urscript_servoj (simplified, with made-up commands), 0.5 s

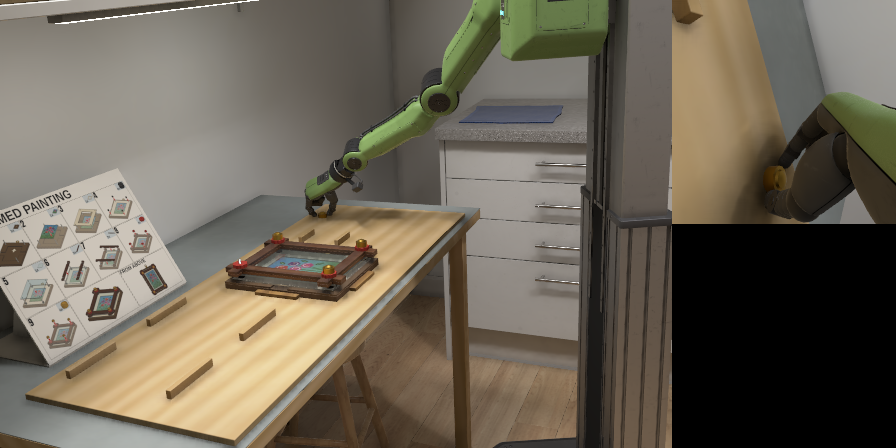R joints 24 26 32 -16 -12, 531 -521 27, 0 -52 -85, 100 -1 0, 14, tips 15 27 125, 15 68 126, 6 43 74, -10 40 66. Torso joints 887. Base. Camera 442 1563 648, 2 -95 -30, -100 0 -7
servoj([0.4159, 0.4534, 0.5526, -0.2764, -0.2159])
rq_move(219)
set_thumb([0.015, 0.027, 0.125])
set_index([0.015, 0.068, 0.126])
set_middle([0.006, 0.043, 0.074])
set_ring([-0.010, 0.040, 0.066])
set_torso([0.887])
set_base([0.000, 0.000, 0.0000])

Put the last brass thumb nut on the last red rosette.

servoj([0.4166, 0.4537, 0.5505, -0.2757, -0.2162])
rq_move(255)
set_thumb([0.016, 0.037, 0.122])
set_index([0.016, 0.057, 0.123])
set_middle([0.006, 0.043, 0.072])
set_ring([-0.010, 0.040, 0.064])
set_base([0.000, 0.000, 0.0003])
